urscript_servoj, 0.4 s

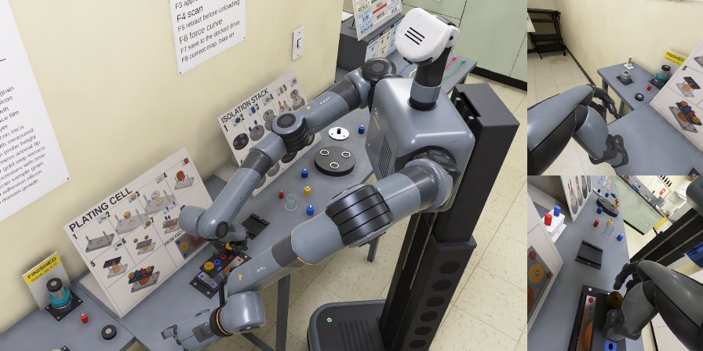R joints 76 -2 -80 36 98 -107 -152, 523 28 60, 0 0 -100, -91 -42 0, 22, tips 17 20 107, 26 73 109, 6 44 75, -13 40 66. L joints 107 64 -147 98 159 13 30, 637 309 129, 24 -60 -77, -86 -49 12, 23, tips 17 -19 108, 26 -73 109, 6 -44 75, -13 -41 67. Torso joints 756. Base. Camera 505 948 1167, -6 -74 -67, -100 8 0
servoj([1.3278, -0.0419, -1.3960, 0.6266, 1.7078, -1.8595, -2.6509]) # right
rq_move(196) # right
set_thumb([0.017, 0.020, 0.107]) # right
set_index([0.026, 0.073, 0.109]) # right
set_middle([0.006, 0.044, 0.075]) # right
set_ring([-0.013, 0.040, 0.066]) # right
servoj([1.8733, 1.1128, -2.5586, 1.7156, 2.7721, 0.2318, 0.5199]) # left
rq_move(193) # left
set_thumb([0.017, -0.019, 0.108]) # left
set_index([0.026, -0.073, 0.109]) # left
set_middle([0.006, -0.044, 0.075]) # left
set_ring([-0.013, -0.041, 0.067]) # left
set_torso([0.756])
set_base([0.000, 0.000, 0.0000])

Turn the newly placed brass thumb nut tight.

servoj([1.3255, -0.0366, -1.3927, 0.6312, 1.7088, -1.8587, -2.6428]) # right
rq_move(219) # right
set_thumb([0.017, 0.025, 0.107]) # right
set_index([0.025, 0.065, 0.109]) # right
set_middle([0.006, 0.044, 0.074]) # right
set_ring([-0.013, 0.041, 0.066]) # right
servoj([1.8743, 1.1124, -2.5594, 1.7161, 2.7730, 0.2319, 0.5198]) # left
rq_move(194) # left
set_thumb([0.018, -0.019, 0.108]) # left
set_index([0.027, -0.073, 0.109]) # left
set_middle([0.006, -0.044, 0.074]) # left
set_base([0.000, 0.000, -0.0003])
